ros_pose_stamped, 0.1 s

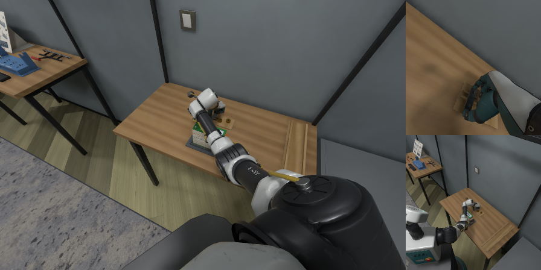R 584 -483 28, 0 0 -100, 45 -89 0, 36, tips 15 11 125, 15 80 126, 6 44 72, -10 40 64, -21 39 57. Base. Head -34 49. Camera 77 -59 660, 52 -36 -77, -56 -83 1
pose: {position: {x: 0.5836, y: -0.4831, z: 0.0284}, orientation: {x: -0.972, y: -0.234, z: 0.001, w: 0.001}}
gripper: {position: 0.0357}
thumb: {thumb_x: 0.0149, thumb_y: 0.0113, thumb_z: 0.1246}
index: {index_x: 0.0148, index_y: 0.0805, index_z: 0.1258}
middle: {middle_x: 0.0061, middle_y: 0.0437, middle_z: 0.0718}
ring: {ring_x: -0.0100, ring_y: 0.0400, ring_z: 0.0636}
little: {little_x: -0.0209, little_y: 0.0392, little_z: 0.0569}
base: {forward: 0.0000, left: 0.0000, turn_left: 0.000}
head: {pan: -0.598, tilt: 0.849}

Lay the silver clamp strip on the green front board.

pose: {position: {x: 0.5838, y: -0.4833, z: 0.0443}, orientation: {x: -0.972, y: -0.234, z: 0.000, w: 0.000}}
gripper: {position: 0.0209}
thumb: {thumb_x: 0.0159, thumb_y: 0.0191, thumb_z: 0.1235}
index: {index_x: 0.0160, index_y: 0.0734, index_z: 0.1246}
middle: {middle_x: 0.0060, middle_y: 0.0437, middle_z: 0.0688}
ring: {ring_x: -0.0101, ring_y: 0.0402, ring_z: 0.0615}
little: {little_x: -0.0206, little_y: 0.0392, little_z: 0.0550}
base: {forward: 0.0001, left: 0.0001, turn_left: 0.000}
head: {pan: -0.597, tilt: 0.849}
